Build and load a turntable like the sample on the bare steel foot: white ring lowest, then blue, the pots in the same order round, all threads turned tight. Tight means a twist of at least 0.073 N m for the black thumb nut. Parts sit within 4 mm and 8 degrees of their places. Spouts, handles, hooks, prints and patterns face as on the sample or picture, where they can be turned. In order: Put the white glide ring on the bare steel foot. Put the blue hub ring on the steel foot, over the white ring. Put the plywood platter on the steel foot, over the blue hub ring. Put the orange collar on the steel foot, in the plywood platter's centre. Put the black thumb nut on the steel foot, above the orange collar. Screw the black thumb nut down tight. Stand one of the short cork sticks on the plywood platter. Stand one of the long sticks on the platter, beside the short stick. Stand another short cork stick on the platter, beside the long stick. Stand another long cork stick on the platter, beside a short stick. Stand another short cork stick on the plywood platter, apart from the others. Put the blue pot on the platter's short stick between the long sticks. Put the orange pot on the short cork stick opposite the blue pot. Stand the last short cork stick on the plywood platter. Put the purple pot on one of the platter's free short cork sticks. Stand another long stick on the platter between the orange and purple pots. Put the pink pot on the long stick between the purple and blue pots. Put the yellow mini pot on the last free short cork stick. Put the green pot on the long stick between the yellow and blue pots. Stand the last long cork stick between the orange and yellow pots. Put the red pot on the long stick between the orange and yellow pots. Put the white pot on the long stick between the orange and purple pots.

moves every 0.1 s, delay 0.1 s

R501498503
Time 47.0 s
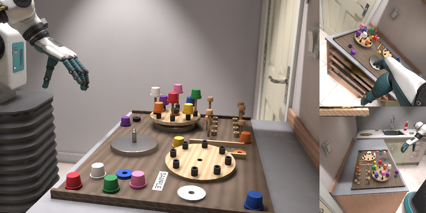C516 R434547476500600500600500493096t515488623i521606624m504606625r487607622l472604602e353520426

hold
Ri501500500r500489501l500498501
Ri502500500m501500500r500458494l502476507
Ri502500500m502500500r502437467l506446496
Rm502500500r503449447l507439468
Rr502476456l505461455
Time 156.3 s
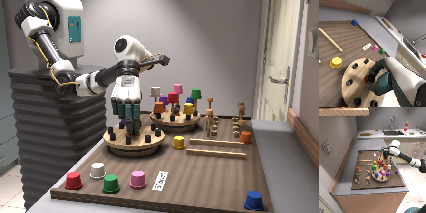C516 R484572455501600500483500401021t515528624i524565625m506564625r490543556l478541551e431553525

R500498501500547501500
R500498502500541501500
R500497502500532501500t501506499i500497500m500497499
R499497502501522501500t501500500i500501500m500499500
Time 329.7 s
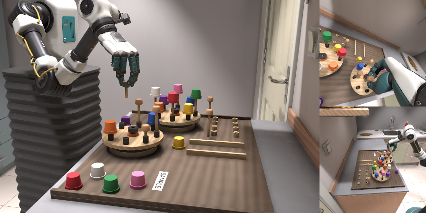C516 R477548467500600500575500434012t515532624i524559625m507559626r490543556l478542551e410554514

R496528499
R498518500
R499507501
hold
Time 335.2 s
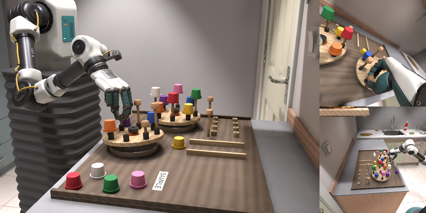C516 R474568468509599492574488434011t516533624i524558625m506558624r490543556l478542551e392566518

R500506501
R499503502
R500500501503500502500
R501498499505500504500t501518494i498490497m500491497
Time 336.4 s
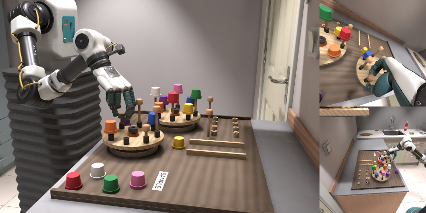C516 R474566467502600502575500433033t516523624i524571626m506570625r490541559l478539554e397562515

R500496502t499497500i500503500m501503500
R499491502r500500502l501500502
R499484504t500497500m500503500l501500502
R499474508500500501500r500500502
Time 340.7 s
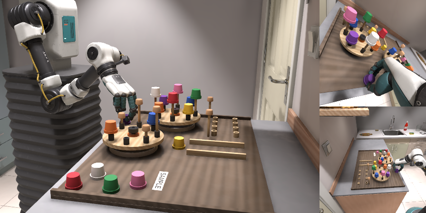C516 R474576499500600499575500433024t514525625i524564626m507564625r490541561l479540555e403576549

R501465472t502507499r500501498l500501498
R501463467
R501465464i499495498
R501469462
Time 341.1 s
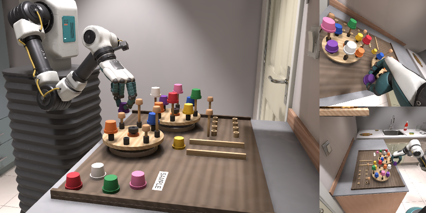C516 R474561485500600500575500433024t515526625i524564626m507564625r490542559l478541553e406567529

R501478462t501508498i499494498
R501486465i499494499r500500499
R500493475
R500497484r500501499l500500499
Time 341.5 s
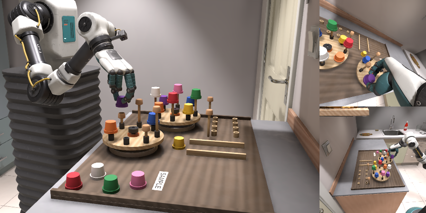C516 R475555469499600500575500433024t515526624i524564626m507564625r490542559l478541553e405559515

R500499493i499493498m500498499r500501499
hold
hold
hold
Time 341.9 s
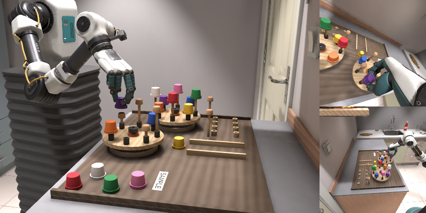C516 R475555467500600500574500433024t515526624i524564626m507564625r490542558l478541552e404558514

hold
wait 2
R499502501501501498500
R499506500503501496500
R499510500502500497500
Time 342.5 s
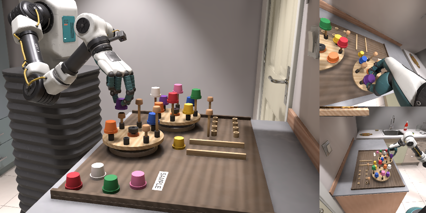C516 R475557467503600502574499433024t515525624i524564626m507564625r490542558l478541552e401559513

R499511501
R499512502500500499500
R500511502
R500508501
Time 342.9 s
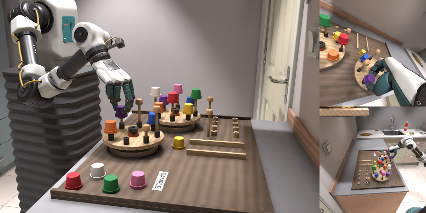C516 R475563467504600502574498433024t515525624i524564626m507564625r490542558l478541552e397561514

R499505501
R499503501
R500501502t501506499i499495499m500499500
R500499502t500502500i500498500m500499500
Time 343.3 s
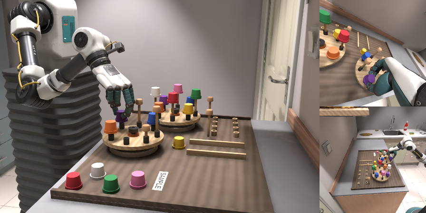C516 R475565467504600502574498433024t515525624i524564626m507564625r490542558l478541552e397562515

Rt500499500i500501500m500501500
R499497501t500497500i500503500m500503500
Rt500495500i500505500m500506500
Rt500493499i500511499m500508500r500498503l501499502
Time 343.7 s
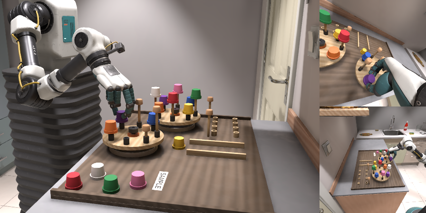C516 R475565467504600502574498433030t515522625i524567626m507567625r490542558l478541552e397562515

Rt500497499i500508499r500499505l501498503
Rt501499500l501499505
R500497501i499500500m500502500r500500504
R500491501i500499500l500500503
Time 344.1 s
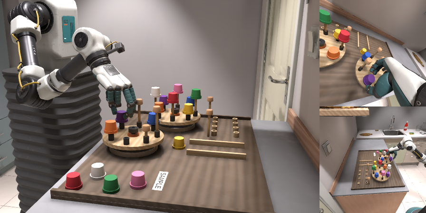C516 R475565467504600502574498433040t515519624i524575625m507573625r490541563l479539557e397562514

R501484502t500504500i500496500m500497500r500499503l500500503
R503472504t500505499i500499500m500498500l500500501
R507462507t500504500i500497500m500497500l500500501
R515459512500498500500t500503500i500499500m500499500
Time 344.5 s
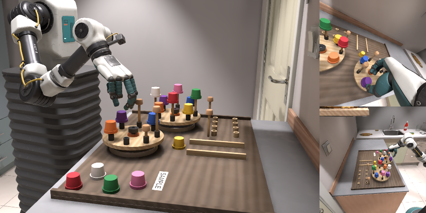C516 R477554468504600502574498433034t515523624i524572625m507572625r490540566l479539559e404558513

R524465518500496500500t500500501i500498500
R532475525499495501500t500503500m500498500
R538485530499495501500t500499500m500499500
R542492532499494500500
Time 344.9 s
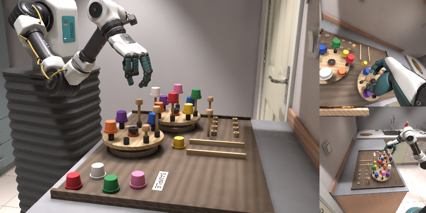C516 R490543478503600502578499438030t515525624i524570625m507570625r490540566l478539560e424552523

R543495532499494500500
R543497532499494501500
R543497532499493501500
R543498533499493500500
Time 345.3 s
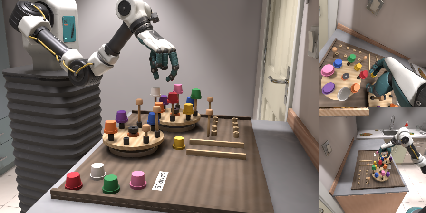C516 R510542491502600501584499446032t515523624i524570625m507570625r490540566l478539560e439545538

R543498532500494500500
R543501533500494500500
R542503532499494500500
R540510530499494500500
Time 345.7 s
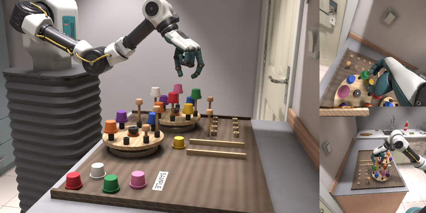C516 R529544505500600501589500454032t515523624i524570625m507570625r490540566l478539560e447536548

R538516529499494500500
R532522524499495499500
R525524520500497499500
R515520512500498499500
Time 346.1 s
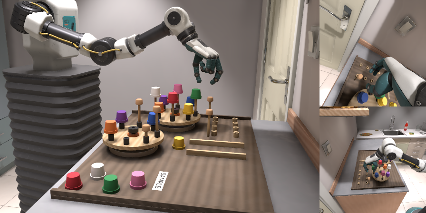C516 R544553515500600500592500461032t515523624i524570625m507570625r490540566l478539560e451529553

R507513506
R502506503
hold
R499499501
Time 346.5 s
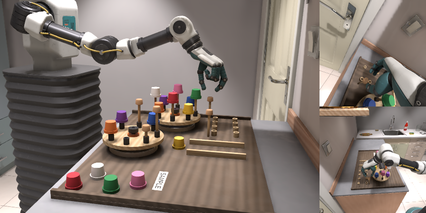C516 R546557516501600500593499462032t515523624i524570625m507570625r490540566l478539560e452529554

hold
hold
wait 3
R499505501
R499511502
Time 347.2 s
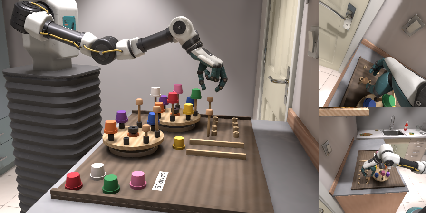C516 R546558516501600500593499462032t515523624i524570625m507570625r490540566l478539560e451529554

R499514502500499501500
R499513501
R499509501
R499507502t500505500i500496500m500496500
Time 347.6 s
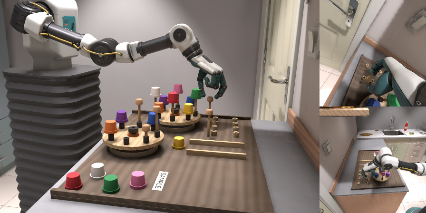C516 R546564516500600500593500463032t515523624i524570625m507570625r490540566l478539560e451531554

R499503502
R499502501t500505500i500496500m500496500
Rt500504500i500496500m500496500
Rt500504500i500496500m500496500
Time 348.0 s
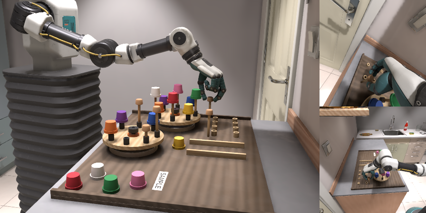C516 R546566516500600500593500463022t515529624i524565625m507565625r490540566l478539560e450532554

Rt500504500i500496500m500496500
Rt500504500i500495500m500496500
Rt500504500i500495500m500496500
Rt499500500i500499500m500495500
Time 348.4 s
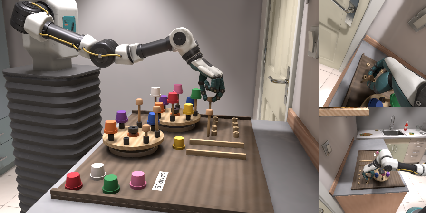C516 R546566516500600500593500463015t515531625i524561626m507561625r490540566l478539560e450532554

Rt500505498i499499499m500499499
Rt501510497i499497499m499498499r500500498l501500498
Rr500500497
Rm500497499l501500497
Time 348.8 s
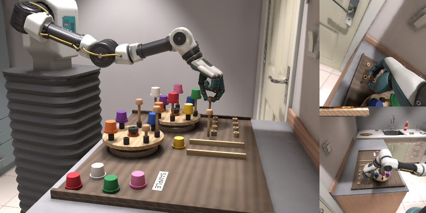C516 R546566516500600500593500463013t515533624i524561626m506561625r490540564l479539558e450532554

R499497502i499495498m500496498r500500497
R498492501r500500497l501500497
R497485499r500500497
R493473495r500500497l500500498
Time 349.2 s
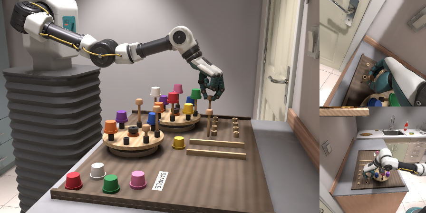C516 R545563516500600500593500463013t515533624i523561625m506560625r490540561l479539555e451531554

R489463492t500509498r500500497l500500498
R484457489l500500498
R481453487r500501498l500501498
R479452486t501510497i499495499m500496498
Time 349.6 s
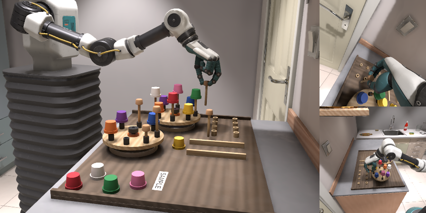C516 R539546511500600500593500463013t515533625i523561625m506560625r491540558l479540553e451529550

R479456486t501511497i499494499m500495498
R475462482r499501499l500501499
R471471479
R466482475r499501499l500501499
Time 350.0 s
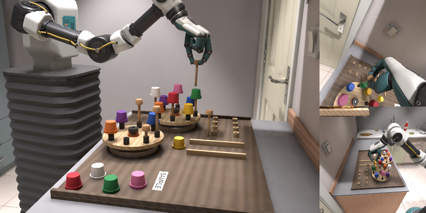C516 R528530502500600500593500463012t515533624i523561626m506560625r490541557l478541551e450527543

R462491472
R459497470
R459498470i499494498r500502499
R459499469
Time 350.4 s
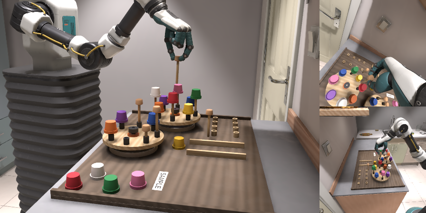C516 R511528489500600500593500463012t515533624i523561626m506560625r490542556l478541551e442534532

R459499470
R459500470
R459500469
R460504470
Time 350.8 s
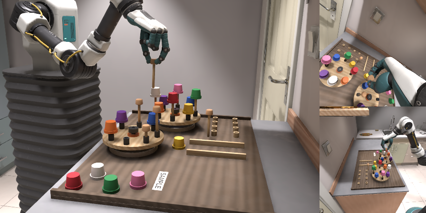C516 R493529475500600500593500463012t515533624i523560626m506560625r490543556l478541551e429539516

R462509472
R465517474
R469524477
R473529482
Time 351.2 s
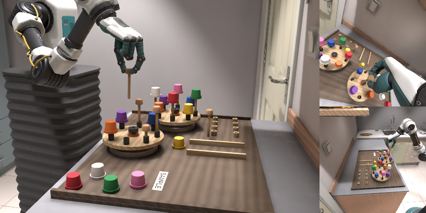C516 R478537463500600500593500463012t515533624i523560626m506560625r490543556l478541551e408544503

R479529486
R486522491
R492513495
R497505498
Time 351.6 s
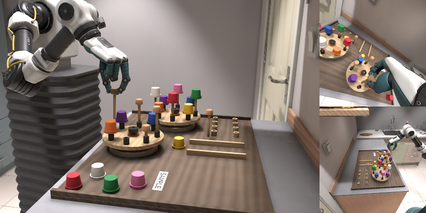C516 R471547458500600500593500463012t515533624i523560626m506560625r490543556l478541551e393546499

Rt502511497
hold
R499498502
hold
